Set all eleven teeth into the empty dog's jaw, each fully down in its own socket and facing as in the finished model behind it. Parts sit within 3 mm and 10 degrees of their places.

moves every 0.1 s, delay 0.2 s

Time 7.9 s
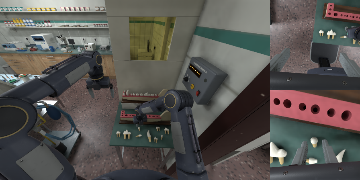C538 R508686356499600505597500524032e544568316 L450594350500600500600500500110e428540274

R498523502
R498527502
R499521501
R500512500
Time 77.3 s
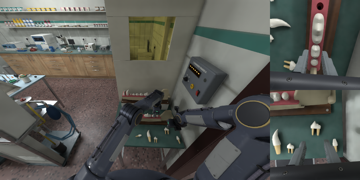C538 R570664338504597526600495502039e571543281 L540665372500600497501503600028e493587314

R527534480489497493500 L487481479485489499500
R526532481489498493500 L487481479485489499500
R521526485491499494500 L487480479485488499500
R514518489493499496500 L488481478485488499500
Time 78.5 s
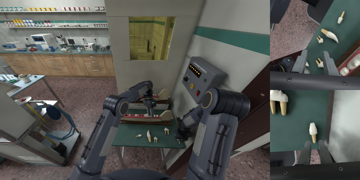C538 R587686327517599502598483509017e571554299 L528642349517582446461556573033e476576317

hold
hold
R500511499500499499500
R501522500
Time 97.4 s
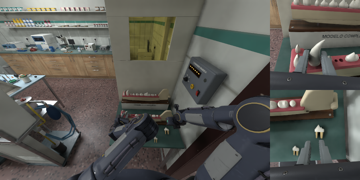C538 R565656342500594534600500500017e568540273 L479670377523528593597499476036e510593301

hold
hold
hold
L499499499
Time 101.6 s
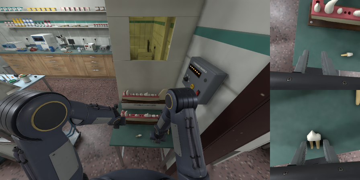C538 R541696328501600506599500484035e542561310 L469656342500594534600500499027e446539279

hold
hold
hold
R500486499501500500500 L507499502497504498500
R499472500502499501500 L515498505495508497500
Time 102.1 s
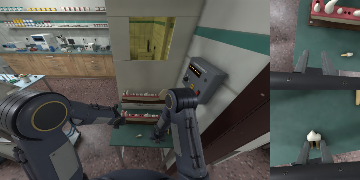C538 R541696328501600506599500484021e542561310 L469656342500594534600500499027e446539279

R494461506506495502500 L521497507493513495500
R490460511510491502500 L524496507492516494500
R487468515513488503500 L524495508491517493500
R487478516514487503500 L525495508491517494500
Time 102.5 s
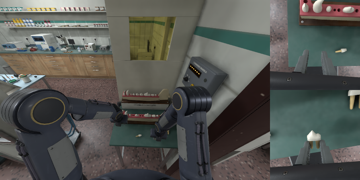C538 R539683330498599515599503490021e545550298 L477655345511596524598493483027e440542285

R486483517514487503500 L525495509491517494500
R485482517515486503500 L525495509491517493500
R485482516515486503500 L524494508491517493500
R486481516515487503500 L525494507491517493500
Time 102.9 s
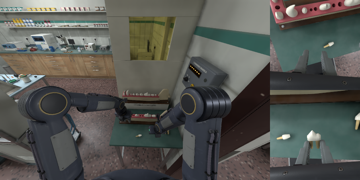C538 R533675337490594533599507510021e547546292 L487653348524597508591481462027e435549295

R485481516515487503500 L525494508491517494500
R485482516515487503500 L523495508491516494500
R485482516515486503500 L523494508491517494500
R486482516514486503500e507500500 L523494507491517493500
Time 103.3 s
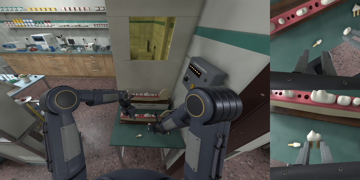C538 R527667344478584549595507531021e549544289 L497651352532594488577467445027e436557306

R485480515514487503500e507500501 L524494508491517493500
R485481514514488503500e507501503 L523494508491516494500
R488485511512489503500e506502504 L522494507491516494500
R491489508509492502500e505503504 L521494507491516494500
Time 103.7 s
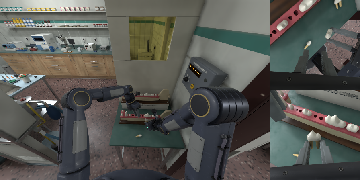C538 R521660351465572559587503549021e552544289 L507649356535588468558453434027e441569317

R495493504505496501500e503502502 L518495506493513495500
Re501501502 L514496503495510496500
L507497501497506498500
R500500499
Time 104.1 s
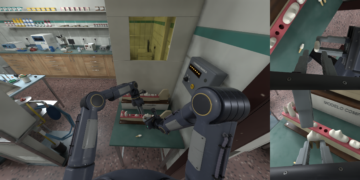C538 R518657353459567562583500556021e553545290 L514647358533581452541442430027e450580324

hold
hold
L503508494
L507515490
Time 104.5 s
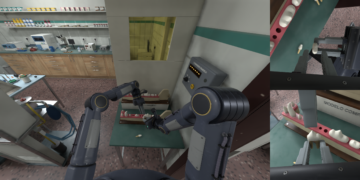C538 R519657353459567562583500556021e553545290 L515647359533581451539441430027e451582325

L507517489500499501500
L505512491
L503507494
hold
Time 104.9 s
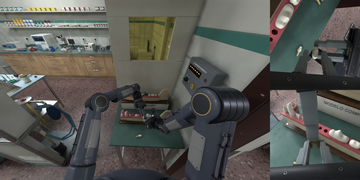C538 R519657353459567562583500556021e553545290 L517653355532581451541441430027e451582325

hold
L499499499501500500482
hold
hold
hold
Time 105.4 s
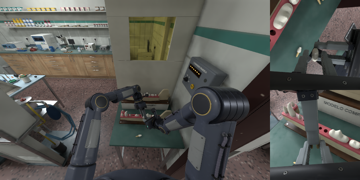C538 R519657353459567562583500556021e553545290 L517653355532581451541442430027e451582325

hold
hold
R500499499500500500514
hold
hold
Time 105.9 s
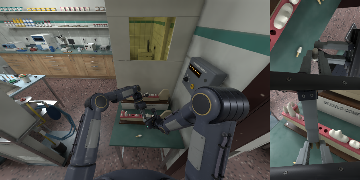C538 R519657353459567562583500556021e553545290 L517653355532581451541442430013e451582325

hold
R500498497
R505491490
R511484484499501500500 L499499499
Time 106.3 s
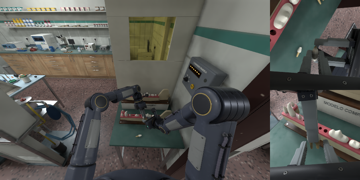C538 R519657353459567562583500556035e554545290 L517653355532581451541442430013e451582325

R523486483495506499500 L495496504502503501500
R533493487491511497500 L489494510506506502500
R538500491489513496500 L484499513510509503500
R538504493488514496500 L481505514513511504500
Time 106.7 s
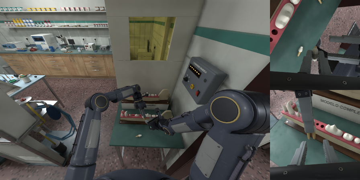C538 R527652347465571560587502549035e562540279 L515652357529583453538445426013e452582325

R539505493487515496500 L480508514515513504500
R538504493487515496500 L481508514515513505500e497494497
R537504493488515496500 L481507514515513505500e496494496
R537504493488515496500 L481508515515513505500
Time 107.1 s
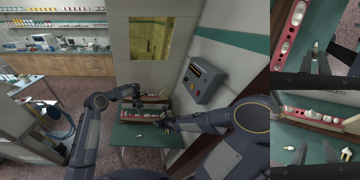C538 R543654345480583552595504530035e569540273 L508655363518592466527462412013e451579323

R537504493488515497500 L480507515515513504500
R535503493489514497500 L481506514515513504500
R529503494490512497500 L481508514515513505500
R522502495493509497500 L482509514514513505500
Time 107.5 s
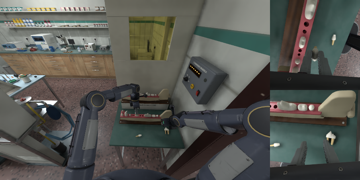C538 R559656342494591540600503508035e573540271 L500658369507599484511483402013e449574321

R512501497496505498500 L486515511511510503500
L491518507508506502500
L496514502
hold
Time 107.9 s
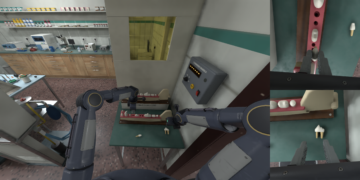C538 R565656341500594534600500500035e574541272 L494664374500600499498499400013e448573320

L499500500500500500500
L499499499
L499500499
L499505499
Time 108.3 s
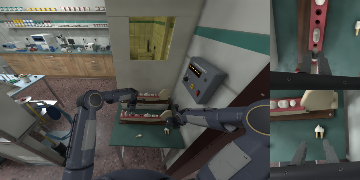C538 R565656341500594534600500500035e573541272 L494666375500600500497500400013e448573320

L499511500500501500500
L499516500
L499517499
L499514499
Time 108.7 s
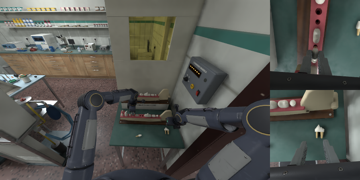C538 R565656341500594534600500500035e573541272 L494670375500600500496500400013e448575322

L500510499500500499515
L500505499500500500506
hold
hold
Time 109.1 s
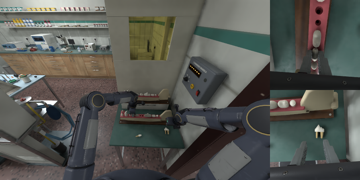C538 R565656341500594534600500500035e573541272 L494674375500600500496500400013e449577323

hold
hold
hold
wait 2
R501510500497501500511 L499489499
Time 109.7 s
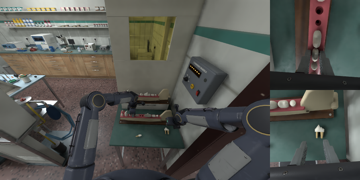C538 R565656341500594534600500500035e573541272 L494674375500600500496500400019e449577323

R503523502494503500500 L499478498
R505535504491504500500 L501469496499499499500
R506542505490505501500 L503466491497497499514
R507546505488505501500e504529550 L506462484494495499500
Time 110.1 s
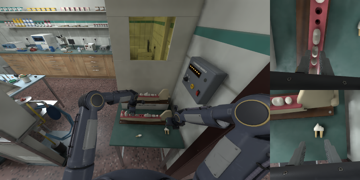C538 R566665343501596527600500496046e572544282 L494667374500600500497500400019e448574321

R506544504489505501500e506531546 L509460476491494499500
R505537503491504500500e504528537 L510459473489493498500
R503525502494503500500e502521525 L509462473490493498500
R502513501e501513513 L507468478491494499500
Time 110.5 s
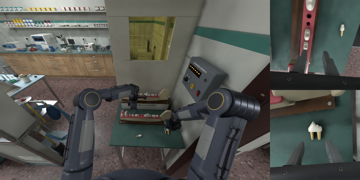C538 R568683344501599512599500490046e574556300 L497652366503599489505489401033e447567316

R500504500499500500500 L506476483493496499500
R500500499 L503488490496497500500
L500496496499499500500
hold
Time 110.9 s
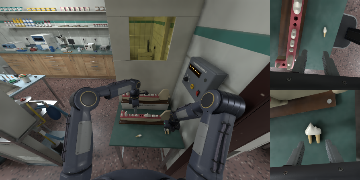C538 R569686345501600508599500489046e574559303 L500641360505598480511480403033e447564314

hold
R499511500
R499522501
R499525501
R499519501
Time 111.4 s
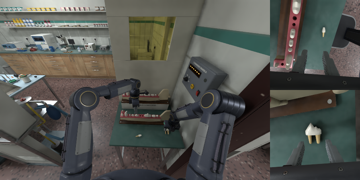C538 R569689345501600508599500489046e574562307 L500641360505598480511480403033e447564314

R499510500
hold
hold
R499499499500500500482
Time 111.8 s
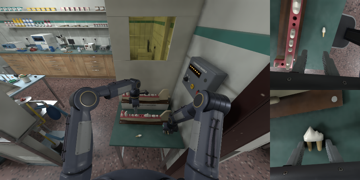C538 R569696346501600508599500489046e573566310 L500641359505598480511480403033e447564314

hold
hold
hold
hold
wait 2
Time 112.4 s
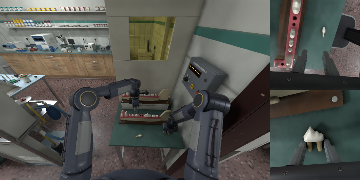C538 R569696346501600508599500489032e573566310 L500641359505598480511480403033e447564314

hold
R498485499 L499500500
R495471500502500500500
R486461501507498501500 L499500499
R476462502512495501500
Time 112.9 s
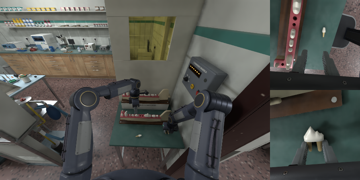C538 R568691346501600509599500489032e573562306 L500642360505598480511479403033e447564314

R469469504516493501500
R466477505518493502500
R465483505518493502500
R464483506518493502500
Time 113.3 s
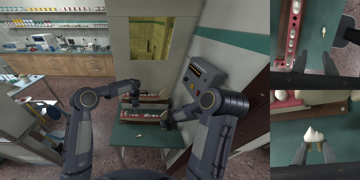C538 R557678348497596529600504497032e565551298 L500642360505598480511479403033e447565314

R464483506518492501500
R464482505519492501500
R465481505519493502500
R464481505519493502500 L501500499499500500500
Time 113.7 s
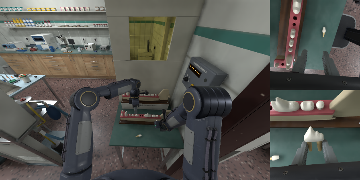C538 R542671350491585552599505509032e545547294 L500642360505598480511479403033e447565314

R465482504518493502500 L507501498496498499500
R465482504518493501500 L515502497493495499500
R465481504519492502500 L523503497490493499500
R466481504518492502500e464511496 L526503496488492498500
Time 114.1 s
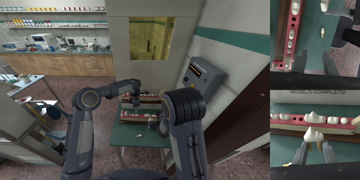C538 R528664352482569571598504520032e528548291 L503642360507597475514474404033e450567316

R472484502515494502500e470511497 L524503496489492498500
R479488501511496501500 L518502496492494498500
R488494500506498500500 L510501497496497499500
R496498500503499500500
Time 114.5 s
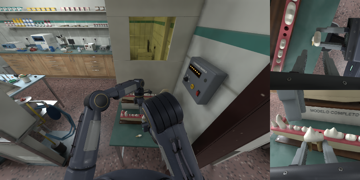C538 R516658354475552582596501529032e516552289 L512644358512592462523460411033e457575321

R499499499
hold
hold
hold
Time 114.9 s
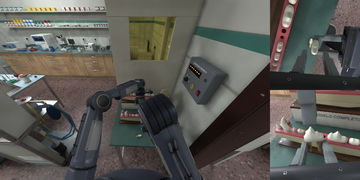C538 R515657354474550583595500530032e514553289 L513644358513591461523459412033e457576321

L500499500
L501499500
hold
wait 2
L501506495
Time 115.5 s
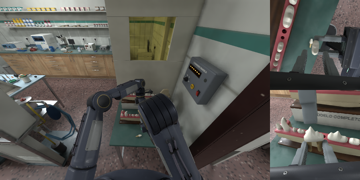C538 R515657354474550583595500530032e515553289 L513644359513591461523459412033e457576321

L502513492
L502517491
L502517491
L502514492501501500500
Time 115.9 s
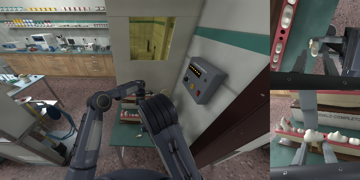C538 R515657354474550583595500530032e515553289 L514647357513591461523459412033e457576322

L502510494
L501504497
hold
hold
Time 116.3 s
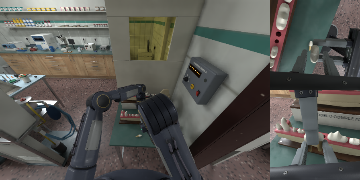C538 R515657354474550583595500530032e515553289 L515653354512591461522460411033e457576322

L500499499500500500481
hold
hold
hold
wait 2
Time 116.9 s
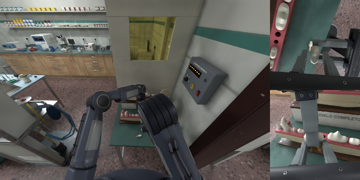C538 R515657354474550583595500530032e515553289 L515653354512591461522459411028e457576322

R500499500500500500514
hold
hold
hold
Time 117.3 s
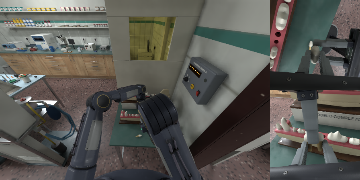C538 R515657354474550583595500530032e515553289 L515653354512591461522460411019e457576322

R501498497
R504493487499500500500
R510488478498500500500 L500499500
R522490478493503499500 L499496505503501500500
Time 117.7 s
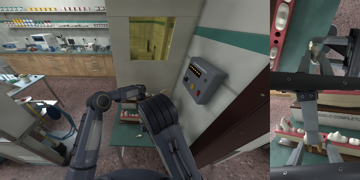C538 R515657353474550583595500530046e516551288 L515653354512591461522459411019e457576322

R534496485487505498500 L498495512506504501500
R542500491483507498500 L498499519510507502500
R543502494483508497500 L499507521514509503500
R543503495482508497500 L499511523516510503500
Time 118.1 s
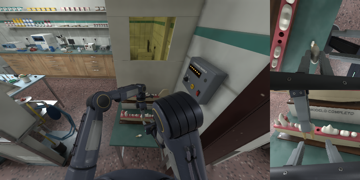C538 R526654346478560577597502526046e532542281 L514652358510593466519464409019e458576322

R542503494482508497500 L499511523516511502500
R542502494482508497500 L500512523516511502500
R541502494482508497500 L500513521515510502500
R543502494482508497500 L500517516512508502500
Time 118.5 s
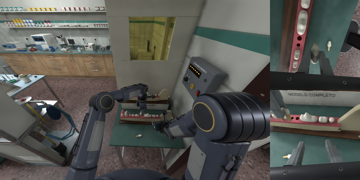C538 R543655344489578561599503514046e552538275 L514656368503599485506485401019e461576321

R541502494483508497500 L499519510508505501500
R532500494486506497500 L499513504
R522500495489504498500
R512500497494502499500
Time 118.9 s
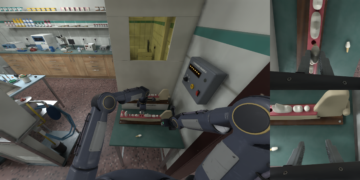C538 R560656342498591541600501503046e568539272 L514664374500600500497500400019e462577321

L499499498
hold
hold
L499507499
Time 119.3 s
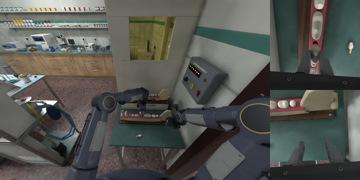C538 R565656342500594534600500500046e570540273 L514664374500600500497500400019e462577321

R499499499 L499514500500500501500
L498519500
L499518500
L499517499
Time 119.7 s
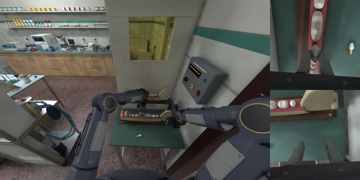C538 R565656342500594534600500500046e570540273 L514668374499600500497500400019e464579322

L499513499500500500514
L499507499500500500507
L499502499
hold
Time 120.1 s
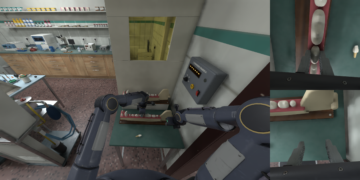C538 R565656342500594534600500500046e570540273 L514674374499600500497500400019e464582324

hold
hold
hold
hold
